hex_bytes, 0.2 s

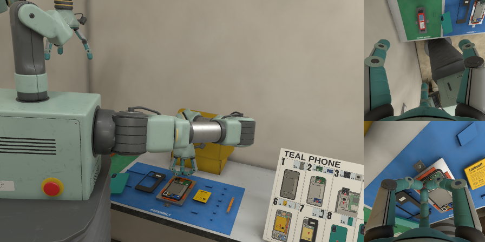R 48 628 1124, 0 100 1, 4 1 -100, 8, tips 0 -12 132, 11 5 132, -11 6 132. L -398 171 1110, 0 100 0, 100 0 7, 142, tips 0 82 147, 71 -41 147, -71 -41 147. Base. Camera 666, 2 33 94, 100 -7 0

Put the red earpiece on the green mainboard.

8758888308157F174CFFF800800800800800800800800800800800800800800800000800800800800800800800800800800800800
